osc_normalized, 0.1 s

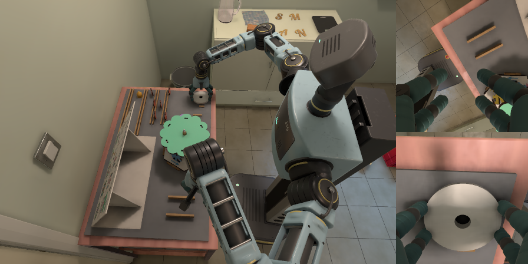R 441 -355 27, 0 11 -99, -99 -13 -1, 76, tips 18 -46 131, 19 47 131, -19 47 131, -19 -45 131. L 360 249 307, 0 0 -100, 91 -41 0, 33, tips 19 25 131, 19 -25 131, -19 -25 131, -19 25 131. Base. Camera 342 446 936, 8 -53 -84, -99 -14 0

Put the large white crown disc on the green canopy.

[0.000, 0.000, 0.000, 0.000, 0.000, 0.000, -0.04, 0.000, 0.000, 0.000, 0.000, 0.000, 0.000, 0.000, 0.000, 0.000, 0.000, 0.000, 0.000, 0.000, 0.000, 0.000, 0.000, 0.000, 0.000, 0.41, 0.000, 0.000, 0.000, 0.000, 0.000, 0.000, 0.000, 0.000, 0.000, 0.000, 0.000, 0.000, 0.000, 0.000, 0.000]
